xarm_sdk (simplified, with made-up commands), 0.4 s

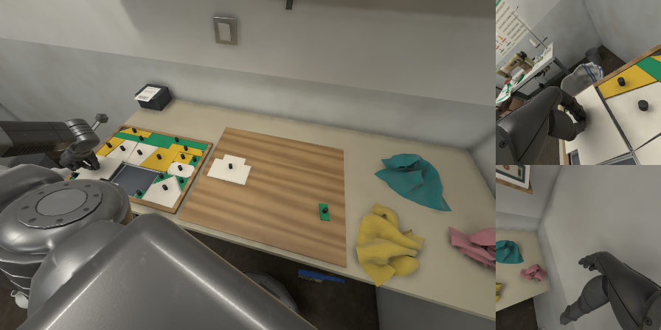R 347 -463 623, 1 0 -100, 87 -50 0, 96, tips 15 -12 123, 21 106 124, 4 106 125, -13 107 122, -28 104 102. L 104 749 43, 2 4 -100, 38 -93 -3, 5, tips 15 -36 124, 23 -54 125, 6 -57 125, -10 -43 56, -22 -42 51. Base. Head 33 52. Camera 53 42 601, 51 33 -79, 55 -84 0
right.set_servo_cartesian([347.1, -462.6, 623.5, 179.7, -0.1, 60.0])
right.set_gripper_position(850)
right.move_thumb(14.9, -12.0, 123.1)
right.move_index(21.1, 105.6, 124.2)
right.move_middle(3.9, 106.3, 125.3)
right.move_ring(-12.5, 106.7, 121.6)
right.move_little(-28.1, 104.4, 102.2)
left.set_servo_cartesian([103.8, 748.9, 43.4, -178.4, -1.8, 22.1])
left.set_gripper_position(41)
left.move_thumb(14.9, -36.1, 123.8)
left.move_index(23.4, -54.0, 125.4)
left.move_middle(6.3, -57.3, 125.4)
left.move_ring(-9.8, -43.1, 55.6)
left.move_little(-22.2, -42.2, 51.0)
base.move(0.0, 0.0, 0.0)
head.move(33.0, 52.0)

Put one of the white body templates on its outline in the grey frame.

right.set_servo_cartesian([347.2, -462.7, 623.4, 179.8, -0.1, 60.0])
left.set_servo_cartesian([107.5, 748.4, 43.9, -178.2, -0.7, 21.0])
left.set_gripper_position(0)
left.move_thumb(15.2, -48.1, 119.8)
left.move_index(22.3, -48.1, 123.1)
left.move_middle(5.9, -50.1, 122.0)
left.move_ring(-9.9, -43.2, 55.2)
left.move_little(-21.8, -42.2, 51.0)
base.move(-0.1, -0.2, 0.0)
